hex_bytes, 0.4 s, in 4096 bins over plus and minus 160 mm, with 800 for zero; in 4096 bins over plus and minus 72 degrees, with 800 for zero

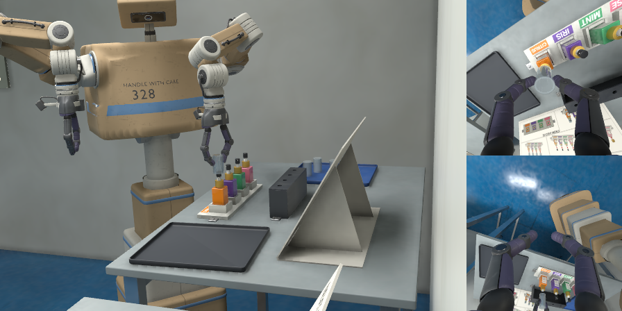R -458 286 1503, 0 100 0, -4 0 100, 23, tips 0 -20 146, 0 20 146. L -62 344 1525, 0 100 0, 70 0 71, 26, tips 0 22 146, 0 -20 146. Base. Camera 1357, -1 21 98, 100 5 0

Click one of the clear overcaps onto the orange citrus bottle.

800800800800800800D17800800800800800800801802940800800800E94800800800800800800800800800
